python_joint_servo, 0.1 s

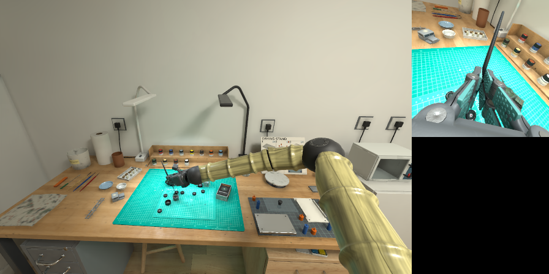R joints 103 30 60 99 -148 -21 76, 902 58 86, 64 57 -51, 67 -74 1, 7. Torso joints 520. Base. Camera 142 -15 646, 91 -15 -38, -16 -99 0
arm.servo_j([1.800, 0.523, 1.055, 1.725, -2.578, -0.366, 1.329])
arm.gripper.move(0.007)
torso.move(0.520)
base.move(0.000, 0.000, 0.000)

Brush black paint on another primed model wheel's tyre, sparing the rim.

arm.servo_j([1.806, 0.523, 1.052, 1.726, -2.571, -0.365, 1.327])
arm.gripper.move(0.000)
